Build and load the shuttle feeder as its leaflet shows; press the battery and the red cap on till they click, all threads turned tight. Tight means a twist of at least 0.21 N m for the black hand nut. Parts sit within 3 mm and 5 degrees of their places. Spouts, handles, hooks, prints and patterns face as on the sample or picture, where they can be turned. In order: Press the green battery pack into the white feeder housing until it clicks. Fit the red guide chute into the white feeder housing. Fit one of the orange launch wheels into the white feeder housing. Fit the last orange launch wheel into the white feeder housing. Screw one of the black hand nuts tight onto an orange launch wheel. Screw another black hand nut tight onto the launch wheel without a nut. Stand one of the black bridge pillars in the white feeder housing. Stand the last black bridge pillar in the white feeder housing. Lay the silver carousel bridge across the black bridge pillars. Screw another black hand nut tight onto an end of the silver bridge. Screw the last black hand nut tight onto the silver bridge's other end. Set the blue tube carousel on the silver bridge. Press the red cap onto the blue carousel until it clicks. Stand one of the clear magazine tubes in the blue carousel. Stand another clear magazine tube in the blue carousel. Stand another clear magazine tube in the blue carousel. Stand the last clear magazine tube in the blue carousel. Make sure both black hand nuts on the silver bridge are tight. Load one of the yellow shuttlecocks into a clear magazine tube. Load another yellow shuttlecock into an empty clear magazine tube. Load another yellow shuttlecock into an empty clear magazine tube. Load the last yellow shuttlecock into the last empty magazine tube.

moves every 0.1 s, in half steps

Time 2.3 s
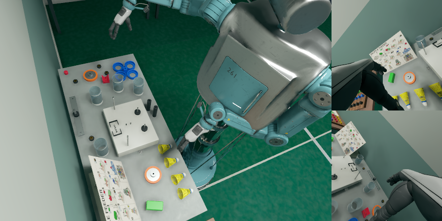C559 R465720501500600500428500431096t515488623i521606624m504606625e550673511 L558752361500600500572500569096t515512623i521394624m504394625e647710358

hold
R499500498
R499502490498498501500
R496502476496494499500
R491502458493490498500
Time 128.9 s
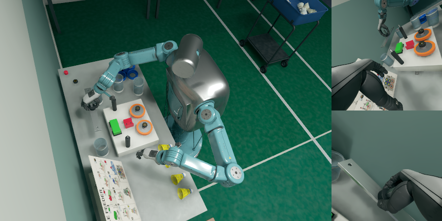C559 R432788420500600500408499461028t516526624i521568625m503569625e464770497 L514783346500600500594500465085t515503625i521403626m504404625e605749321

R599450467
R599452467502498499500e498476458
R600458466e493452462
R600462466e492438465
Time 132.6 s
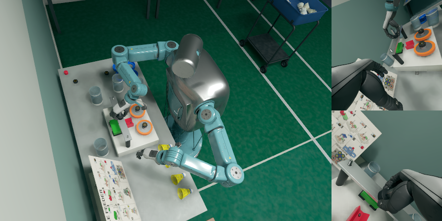C559 R470787408497600501410498457028t515526624i521568625m503568625e463746484 L514783346500600500594500465085t515503625i521403626m504404625e605749321

R500494500t500499500i500501500
R500476500t500499500i500502500m500502500
R500454500t500498500i500502500m500502500
R501430502t500494500i500506500m500506500e503444501
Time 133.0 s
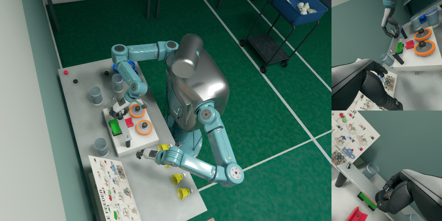C559 R470784408497600502410498457033t515523624i521571625m503571625e463744484 L514783346500600500594500465085t515503625i521403626m504404625e605749321

R499412503t500491500i500509500m500509500e506424504
R490420512500502500500i500506500m501507500e505432515
R475442526t500499500i500499500m501500500e502444535
R451474547500504500500t500502500i500497500e494470561
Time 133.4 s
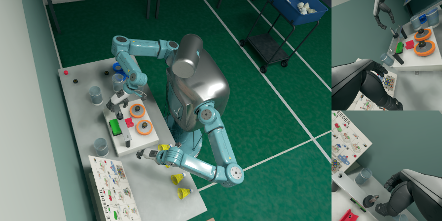C559 R468766411497600502410498457048t515515624i521578625m504578625e464730488 L514783346500600500594500465085t515503625i521403626m504404625e605749321

R433500567500506500500t500503500m500497500e488504579
R425520576499506498500e488524589
R423532576499506498500e493528592
R423538576500506500500
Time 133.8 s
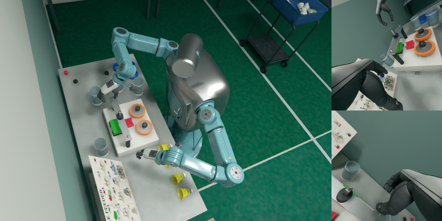C559 R452769426498600501408499462043t515518624i521575625m504576625e461732506 L514783346500600500594500465085t515503625i521403626m504404625e605749321

R425540576500506500500
R426544573500508500500
R426546573500508500500
R426548573500506500500e516528569
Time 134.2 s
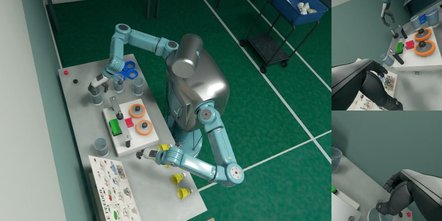C559 R436778442499600501406499466043t515518624i521575625m504576625e463740523 L514783346500600500594500465085t515503625i521403626m504404625e605749321

R428548572500506500500e519524563
R428550572500506500500e519522553
R428552572500506500500e518522545
R428552571500508500500e518520538
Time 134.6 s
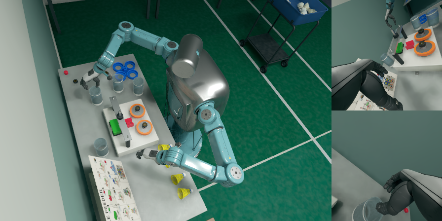C559 R420789458499600501405500470042t515518624i521575625m504576625e467745535 L514783346500600500594500465085t515503625i521403626m504404625e605749321

R429554570500508500500
R431554569500506500500
R431556569500506500500
R431556569498506501500
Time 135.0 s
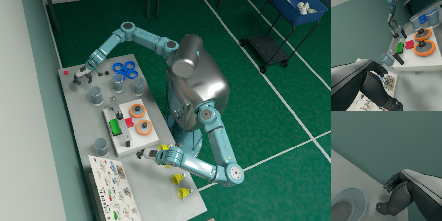C559 R405801473500600501403500475042t515518624i521575625m504576625e469750540 L514783346500600500594500465085t515503625i521403626m504404625e605749321

R431556569499506503500
R431558569501506502500
R433560567500506500500e493516486
R436562563500506500500
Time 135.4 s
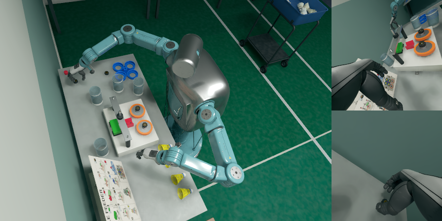C559 R390814488500600500402501479042t515518624i521575625m504576625e469754539 L514783346500600500594500465085t515503625i521403626m504404625e605749321

R440560558501506502500
R456552543500506500500
R473540527
R487522511
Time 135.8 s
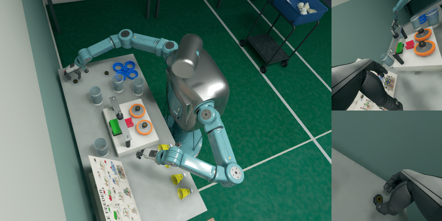C559 R381825497501600500401501483042t515518624i521575625m504576625e467759533 L514783346500600500594500465085t515503625i521403626m504404625e605749321

R497508503501502502500
hold
hold
R500516500
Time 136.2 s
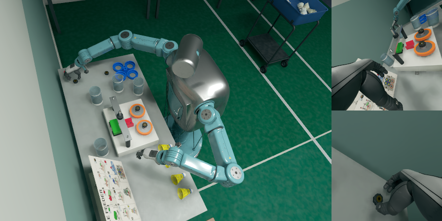C559 R380826498500600500401500484042t515518624i521575625m504576625e467760533 L514783346500600500594500465085t515503625i521403626m504404625e605749321

R500532500t500502500i500498500m500497500
R500536500t500504500i500495500m500495500
R500530500m500495500
R499516498t500504500i500495500m500495500
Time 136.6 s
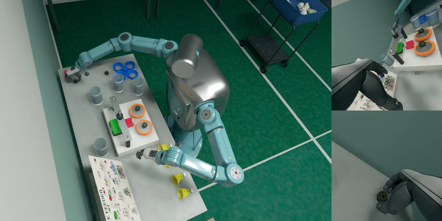C559 R380833498500600500401500484035t515521624i521571625m504571625e467763530 L514783346500600500594500465085t515503625i521403626m504404625e605749321

R500506500t500504500i500495500m500495500
Rt500504500i500495500m500495500
Rt500504500i500495500m500495500
Rt500504500i500495500m500495500
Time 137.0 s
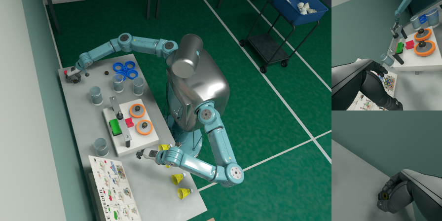C559 R380834498500600500401500484026t516525624i521566625m504566626e467763530 L514783346500600500594500465085t515503625i521403626m504404625e605749321

Rt499500500i500499500m500499500
Rt500506499i500498499m500499499
Rt501511497i499495498m500498498
R500498500t501514496i499493497m500496498
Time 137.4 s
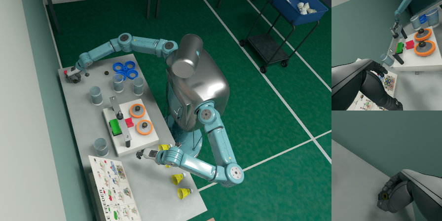C559 R380834498500600500401500484025t515526624i521565625m504565625e467763530 L514783346500600500594500465085t515503625i521403626m504404625e605749321

R500480500498498501500i499493498
R503458497i500492498m501494498
R520436484500496500500
R540422469500494500500e511456543
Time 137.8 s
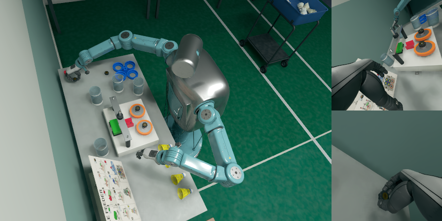C559 R382826496500600500402500482023t516527624i521564625m504565625e468760534 L514783346500600500594500465085t515503625i521403626m504404625e605749321

R555420457500492500500
R565426449499492498500
R570434445499494498500
R573438442499494498500
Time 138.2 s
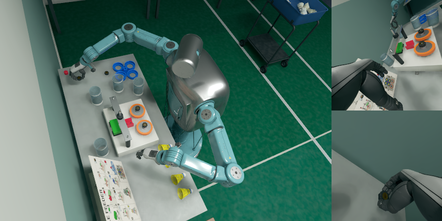C559 R393811487499600500403499477023t516526624i521564625m504565625e471752543 L514783346500600500594500465085t515503625i521403626m504404625e605749321

R576442441501492497500
R578446438501492497500
R578450438499492498500e497478497
R579452436499492498500
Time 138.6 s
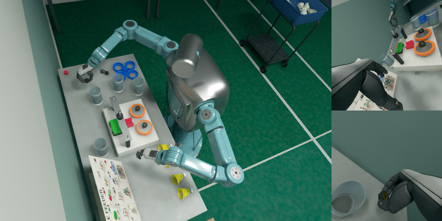C559 R412797473500600500404500472023t516526624i521564625m504565625e472748544 L514783346500600500594500465085t515503625i521403626m504404625e605749321

R579452436499492498500
R581454435500492500500
R581458435500492500500
R581460435499492498500e481480464
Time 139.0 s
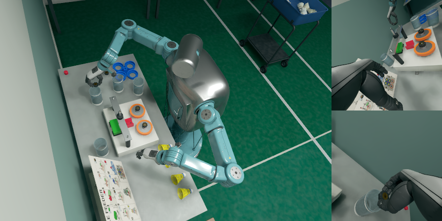C559 R429788459499600500406499466023t516526624i521564625m504565625e469745540 L514783346500600500594500465085t515503625i521403626m504404625e605749321

R581462435499492498500e479474454
R583464436501492497500
R583470436499494498500
R578478438500494500500
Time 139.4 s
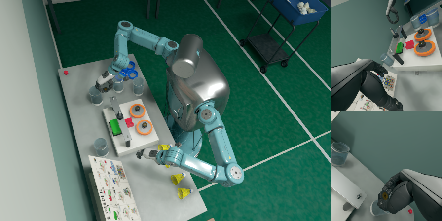C559 R447780445500600500408500461023t516526624i521564625m504565625e465740529 L514783346500600500594500465085t515503625i521403626m504404625e605749321

R559492451500494500500
R540504469
R520506484499498498500
hold
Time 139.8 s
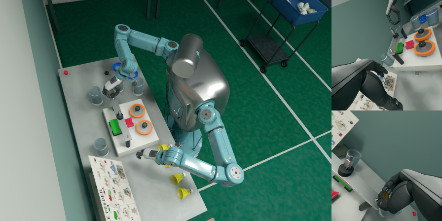C559 R457779438500600500409500458023t516526624i521564625m504565625e462739520 L514783346500600500594500465085t515503625i521403626m504404625e605749321

hold
hold
R500502500
R502506499503500501500
R501510497
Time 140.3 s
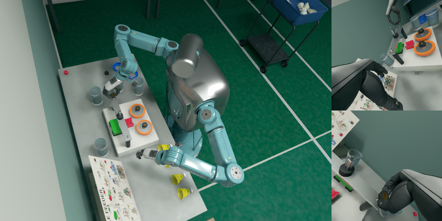C559 R457780438500600500409500458023t516526624i521564625m504565625e462739519 L514783346500600500594500465085t515503625i521403626m504404625e605749321

R499510498
R500510500
R500510500
R500510500e501494502
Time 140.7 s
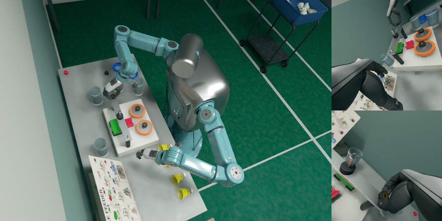C559 R457782438500600501409500458023t516526624i521564625m504565625e462741519 L514783346500600500594500465085t515503625i521403626m504404625e605749321

R500508500e501494502
R500508500e500502500
R500510500e499508498
R500510500
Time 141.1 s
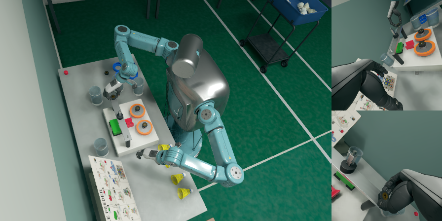C559 R457784438500600501409500458023t516526624i521564625m504565625e462741519 L514783346500600500594500465085t515503625i521403626m504404625e605749321

R500510500
R500508500
hold
hold
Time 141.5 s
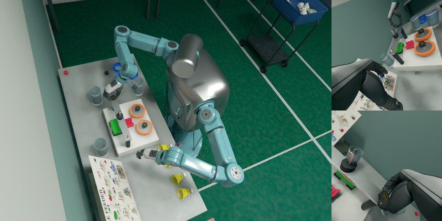C559 R457785438499600500409500458023t515526624i521564625m504565625e462741519 L514783346500600500594500465085t515503625i521403626m504404625e605749321

R499502503502492499500t501509498i499495499m500496499
R497500503499484498500t500503500i500498500m500499500
R493500498499482498500t500499500i500501500m500501500
R490500491500482500500t499499500i500501500m500502500
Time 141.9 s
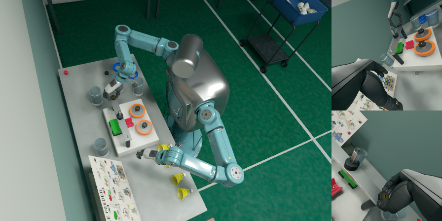C559 R456785437500600501414501449027t517523624i521564625m504565625e462742522 L515783346500600500594500465085t515503625i521403626m504404625e605749321

R493502479500482500500t499499500i500502500m500503500
R495502468500480500500t499501499i500503500m500503500
R486500462500480500500t499499499i500508500m500507500
R475500465500482500500m500507500
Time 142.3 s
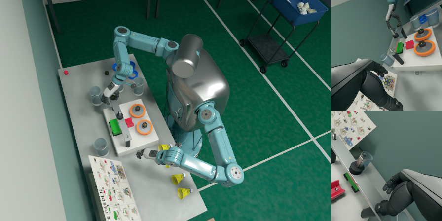C559 R454785431501600501422501437040t517515624i521570625m504571625e462743519 L515783346500600500594500465085t515503625i521403626m504404625e605749321

R464500481499482503500i500506500
R460500500499482503500
R466500523500482500500t494504500
R482502538500480500500t490500500
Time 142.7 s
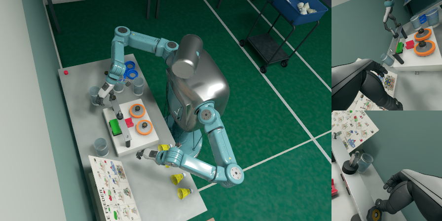C559 R447785431500600500431500428034t520526623i521574625m504574625e462744521 L514783346500600500594500465085t515503625i521403626m504404625e605749321

R507504542500480500500t490495501e515496548
R527504535500480500500t493490501e514500546
R541504515500484500500t498489501e508500523
R545502495500490500500t501491501
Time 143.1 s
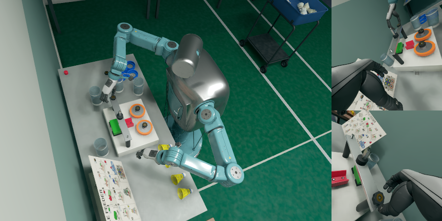C559 R453786437500600500440500420043t508517624i521574625m504574625e465744529 L514783346500600500594500465085t515503625i521403626m504404625e605749321

R534500475t503495501
R518500462t505498501
R494500460t505502500
R475500466t504505500
